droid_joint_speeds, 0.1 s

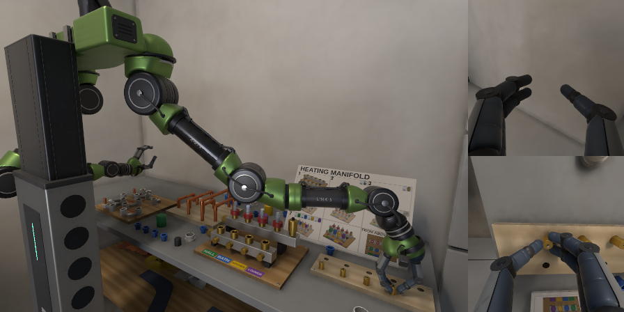R joints 67 44 48 -11 -56 -161, 330 -862 37, 0 5 -100, -12 99 5, 7, tips 0 -12 145, 12 12 147, -12 11 146. L joints 0 -50 142 2 -15 -2, 394 220 285, 88 0 47, 47 0 -88, 44, tips 0 31 145, 12 -30 147, -12 -30 147. Torso joints 645. Base. Camera -390 -838 481, 81 56 -17, 57 -82 0

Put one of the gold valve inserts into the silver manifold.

[0.00, 0.00, 0.01, 0.00, 0.00, 0.00, 1.00, 0.000, 0.040, -0.027, 0.000, -0.030, -0.019, 0.000, -0.029, -0.019, 0.01, 0.00, 0.00, 0.02, 0.00, -0.02, 0.65, 0.000, 0.000, 0.000, 0.000, 0.000, 0.000, 0.000, 0.000, 0.000, 0.000, 0.000, 0.000, 0.00]
